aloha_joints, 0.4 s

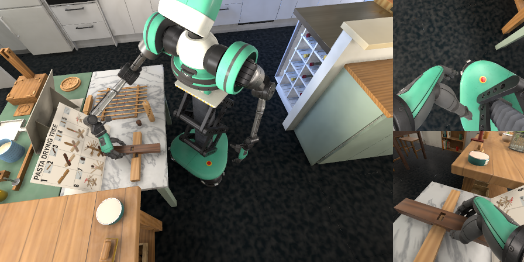R joints 37 32 -34 72 81 -72 -24, 501 -152 841, -39 28 -88, 71 70 -8, 39, tips 14 16 124, 21 70 126, 4 70 125, -12 70 122, -27 70 109. L joints -44 12 9 71 73 -25 3, -1 282 520, -5 -69 -72, -48 -62 62, 96, tips 15 12 123, 21 -106 124, 4 -106 125, -13 -107 122, -28 -104 102. Torso joints 315. Base. Camera 577 451 1718, -40 -35 -85, -62 78 -3
[-0.770, 0.205, 0.154, 1.237, 1.267, -0.432, 0.048, 1.00, 0.015, 0.012, 0.123, 0.021, -0.106, 0.124, 0.004, -0.106, 0.125, -0.013, -0.107, 0.122, -0.028, -0.104, 0.102, 0.654, 0.566, -0.595, 1.254, 1.419, -1.260, -0.423, 0.41, 0.014, 0.016, 0.124, 0.021, 0.070, 0.126, 0.004, 0.070, 0.125, -0.012, 0.070, 0.122, -0.027, 0.070, 0.109, 0.315, 0.000, 0.000, 0.000]

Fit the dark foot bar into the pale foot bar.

[-0.770, 0.205, 0.154, 1.236, 1.269, -0.432, 0.046, 1.00, 0.015, 0.012, 0.123, 0.021, -0.106, 0.124, 0.004, -0.106, 0.125, -0.013, -0.107, 0.122, -0.028, -0.104, 0.102, 0.662, 0.534, -0.591, 1.189, 1.448, -1.270, -0.465, 0.25, 0.015, 0.049, 0.115, 0.021, 0.054, 0.121, 0.005, 0.061, 0.122, -0.012, 0.066, 0.121, -0.027, 0.068, 0.109, 0.316, 0.000, 0.000, 0.000]
